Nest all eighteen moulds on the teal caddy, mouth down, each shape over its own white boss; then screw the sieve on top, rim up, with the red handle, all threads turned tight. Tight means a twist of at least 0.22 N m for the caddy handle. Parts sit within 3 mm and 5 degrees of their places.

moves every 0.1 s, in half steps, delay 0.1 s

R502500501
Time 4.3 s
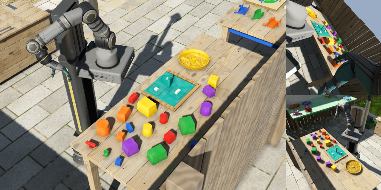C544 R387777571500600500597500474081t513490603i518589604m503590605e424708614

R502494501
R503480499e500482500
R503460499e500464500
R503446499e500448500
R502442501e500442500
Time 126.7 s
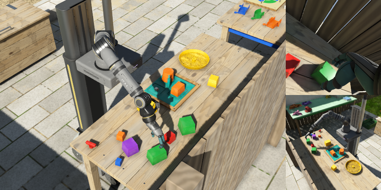C544 R512810490500600500553500415061t512502604i518576606m503576605e449729563

R501512484
R501506496
hold
hold
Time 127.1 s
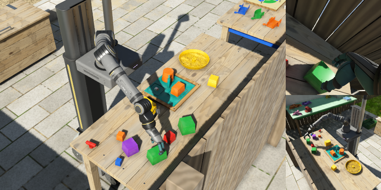C544 R511813485500600501552500415061t512502604i518576606m503576605e450735561

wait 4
R501500503
hold
hold
hold
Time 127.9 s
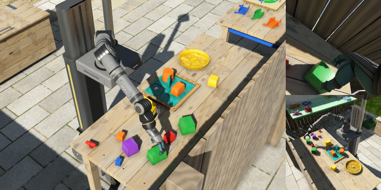C544 R511813485500600500552500415061t512502604i518576606m503576605e450735561

R500506500
R500514500500498500500
R500528500
R500538500t500503500i500499500m501497500
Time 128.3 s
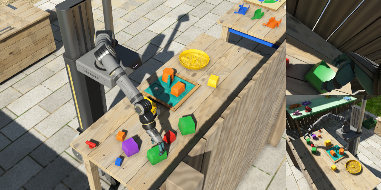C544 R512814485500600500552500415061t512502604i518576606m503576605e450735561

R500542500t500508500i500493500m501492500
R500540500t500511500i500489500m500489500
R500528500t500505500m500495500
R500516500t500499500i500501500m499500500
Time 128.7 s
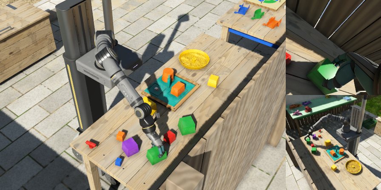C544 R512820485500600500553500415049t512508605i518569606m503569605e451738560

Rt501505500i500499500m500499500
Rt501510499i500496499m500497499
Rt501514499i499492499m501495499
hold
R500496500t500514499i500492499m500494499
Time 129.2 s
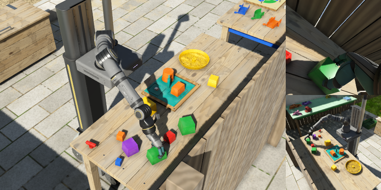C544 R512822485500600500553500415049t513508604i518570605m504570605e452739560

R501470504
R505440512
R510412535500496500500
R519404562500494500500e481408534
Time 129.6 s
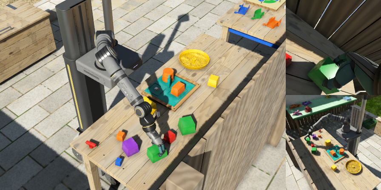C544 R512817486500600500553500415048t512508604i518569605m503569605e451737561

R527418594500492500500e490398545
R532444619500490500500e504400556
R537468633500488500500e518406564
R539484640500488500500e531416570
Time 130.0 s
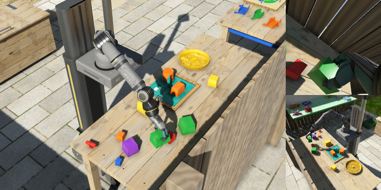C544 R516805500500600500557500418048t512508604i518569605m503569605e450722567

R538490641502488501500e540424575
R539494644502488501500e547432579
R539496644502488501500
R539496644502488501500
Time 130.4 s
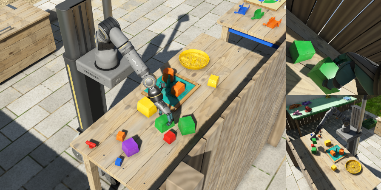C544 R523803523500600499562499422048t512508604i518569605m503569605e456709579

R538494641502488501500
R538494641502488501500e530464578
R540494642500488500500e519470569
R540496642500488500500
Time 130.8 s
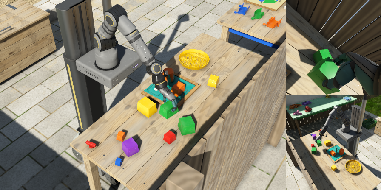C544 R529802545500600500567500426048t512508604i518569605m503569605e463701593

R540496642500488500500
R538496641502488501500
R538496641502488501500
R539496640502488501500
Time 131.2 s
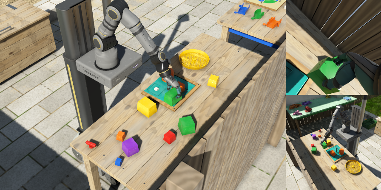C544 R535801568500600499572500431048t512508604i518569605m503569605e464697602

R538496641500486500500
R539496638500488500500
R534504621500488500500
R527512596
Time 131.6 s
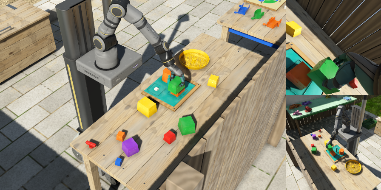C544 R542801590500600499577500436048t512508604i518569605m503569605e466696607

R517514560503494499500
R510514530
hold
R499504502
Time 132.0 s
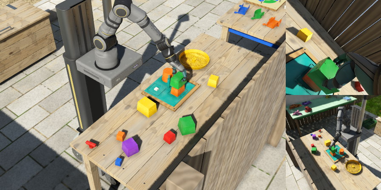C544 R545803600500600500579500438048t512508604i518569605m503569605e470697609

hold
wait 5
R499500496
hold
hold
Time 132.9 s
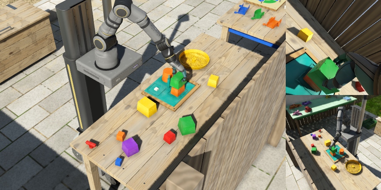C544 R544803600500600500579500439048t512508604i518569605m503569605e470697609

R499498497
hold
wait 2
R500506500499500504500
R502516501498498506500
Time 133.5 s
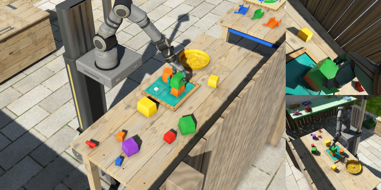C544 R544803600500600500579500439048t512508604i518569605m503569605e470697609

R502532501
R503548499499498504500
R501560498
R501566498
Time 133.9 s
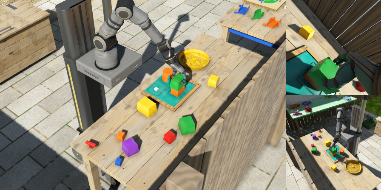C544 R544807600498600499579502439048t512508604i518569605m503569605e474700607

R498560499
R498550499t500510499i499494500m501496499
R500532500t500503500i500498500m500498500
Rt500499500i500501500m500501500
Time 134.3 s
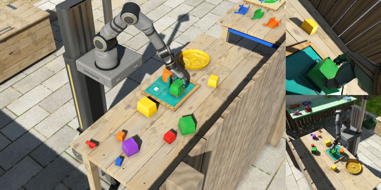C544 R544817600497600499579502439049t512508604i518569605m503569605e480705604

Rt500499500i500501500m500501500
Rt500499500i500502500m500502500
Rt500498500i500503500m500503500
Rt500497500i500503500m500504500
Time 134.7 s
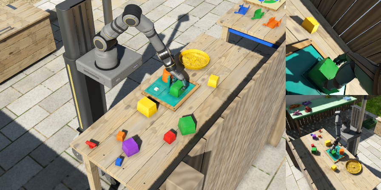C544 R545819600497600499579502439053t512506604i518571605m504571605e481706604

Ri500503500m500503500
Rt500499500
hold
hold
R495468494t500498500i500502500m500502500
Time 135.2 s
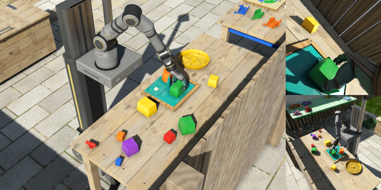C544 R545819600497600499579502439058t512504604i518575605m503575605e481706604

R491436487500504500500t501503500i500496500m500497500
R476412461500510500500t501509500i500490500m500491500
R457410435500518500500t500512500i500488500m500488500
R439432406500528500500t500504500i500498500m500499500
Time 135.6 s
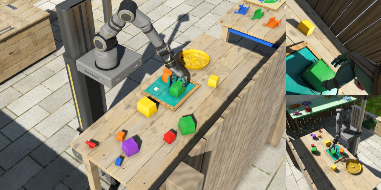C544 R543810597497600499578502437048t513508605i518569605m503570605e476702606

R428462388500534500500t500507500i500496500m500498500
R421486377500536500500t500502500m500497500
R418502372498538499500t500499500i500499500m500498500
R417508370498538499500t500504500i500497500m500498500
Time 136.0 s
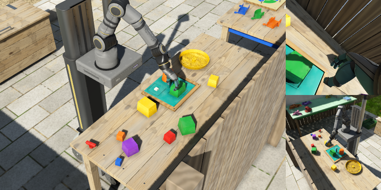C544 R532804580497600500565502424037t513515605i518564605m504565605e466696608

R417510370498538499500t500502500i500499500m500498500
R417510370500538500500t500504500i500497500m500498500
R417510370500538500500t500500499i499500500
R417510370500538500500t500499500
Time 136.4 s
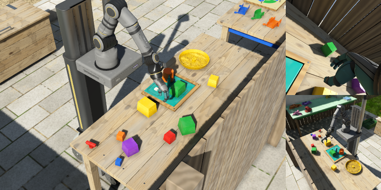C544 R519805559498600500548501412033t513517605i518562605m504563605e463696604

R417510370498538499500t500499500i500501500
R415510369498538499500
R414510371498538499500
R415510369498538499500
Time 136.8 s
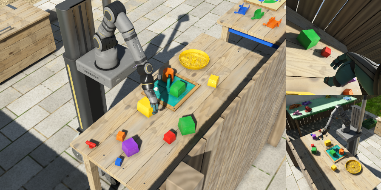C544 R506807539498600500529501404034t513516604i518563605m504563605e462698597

R417510370498538499500
R417510370498538499500
R417510370499538497500
R417510370498538499500e475544432
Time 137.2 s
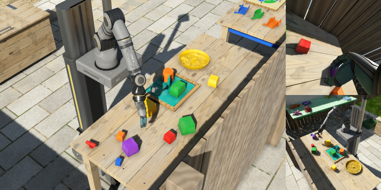C544 R493809518499600500508500400034t513516604i518563605m504563605e461702589

R417510370498538499500
R416510372500538500500
R416510372501538498500
R416512372499538497500
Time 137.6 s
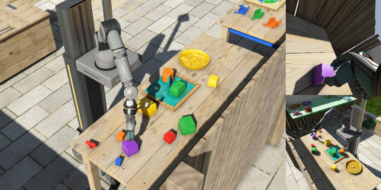C544 R479811498499600500488500401034t513516604i518563605m504563605e457710578

R421516377498536499500
R436534401498530499500
R455552430498522499500
R475550459
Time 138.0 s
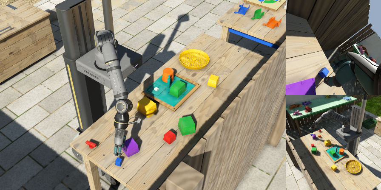C544 R468814479500600501469501405034t513516604i518563605m504563605e452722567

R488534479
R496516492
hold
hold
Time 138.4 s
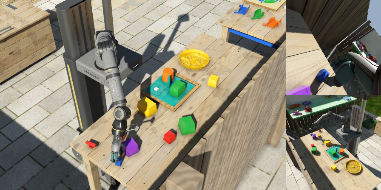C544 R465820476500600500466500406034t513516604i518563605m504563605e452729564

hold
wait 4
R501498503
hold
hold
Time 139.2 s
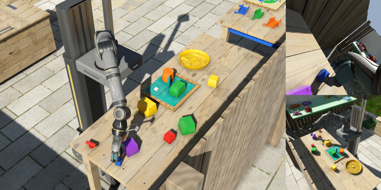C544 R465820476500600500466500406034t513516604i518563605m504563605e452729564

hold
R500506500
R500514500
R500526500
R500536500t500503500i500497500m500497500
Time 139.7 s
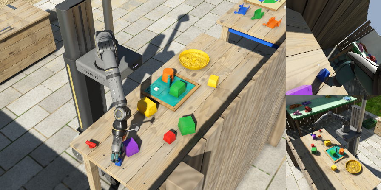C544 R465821476500600500466500406034t513516604i518563605m504563605e452729564

R500540500t500505500i500495500m500495500
R502536501m500495500
R502526501t500504500i500495500m500495500
Rt500504500i500495500m500495500
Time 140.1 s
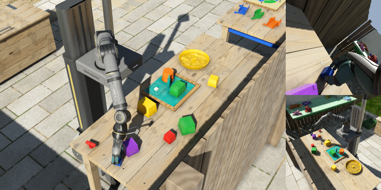C544 R465826476500600500466500406026t513520604i518559605m504559605e454733562

Rt500504500i500495500m500495500
Rt500502500i500499500m500500499
Rt500507498i500497499m500499499
Rt501512497i500494498m500498499
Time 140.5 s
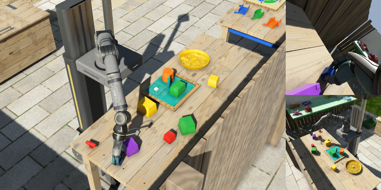C544 R466828476500600499466500406023t513520605i518556606m504556605e454734562

R500496500t501513497m500497499e490498499
R501468503502498501500i499492498m500495499
R503436505500494500500t501512497
R507408517500482500500
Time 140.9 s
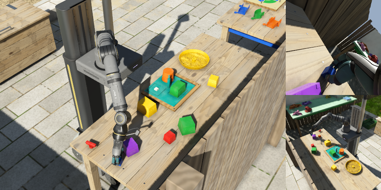C544 R465827476500600500466500406021t513522604i518556605m503556605e453734562

R511400531500470500500
R516420545500460500500
R518448551500452500500
R520474556502448501500
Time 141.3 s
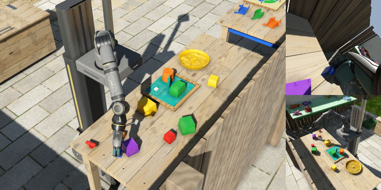C544 R467813480500600500478500402021t513522604i517556605m503556605e449721567

R520488556502448501500
R522494557502448501500
R522496557500448500500
R520496556500446500500
